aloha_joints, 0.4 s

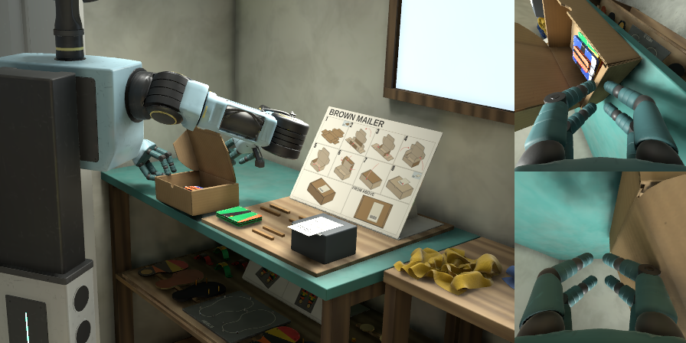R joints 51 59 -61 96 96 -40 -123, 574 -184 997, 46 62 -64, -80 60 0, 12, tips 19 -17 129, 19 11 127, -19 14 128, -19 -12 127. L joints 53 20 -58 49 110 -67 -86, 571 37 918, -1 -82 -57, 0 57 -82, 9, tips 18 13 131, 19 -13 132, -19 -13 131, -19 13 131. Torso joints 772. Base. Camera -1336 -968 1561, 90 34 -28, 35 -94 2
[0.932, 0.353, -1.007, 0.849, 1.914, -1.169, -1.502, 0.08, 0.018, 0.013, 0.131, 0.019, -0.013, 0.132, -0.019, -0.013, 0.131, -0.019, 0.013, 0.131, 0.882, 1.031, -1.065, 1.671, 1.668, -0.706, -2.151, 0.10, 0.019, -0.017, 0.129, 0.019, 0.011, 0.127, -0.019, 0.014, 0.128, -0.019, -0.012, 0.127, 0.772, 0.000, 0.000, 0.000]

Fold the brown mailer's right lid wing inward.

[0.929, 0.340, -1.013, 0.823, 1.902, -1.157, -1.520, 0.00, 0.019, 0.011, 0.131, 0.019, 0.014, 0.119, -0.019, -0.013, 0.131, -0.019, 0.013, 0.131, 0.903, 0.978, -1.075, 1.629, 1.631, -0.712, -2.123, 0.00, 0.019, -0.006, 0.126, 0.019, 0.000, 0.124, -0.019, 0.002, 0.124, -0.019, 0.000, 0.124, 0.771, 0.000, 0.000, 0.000]
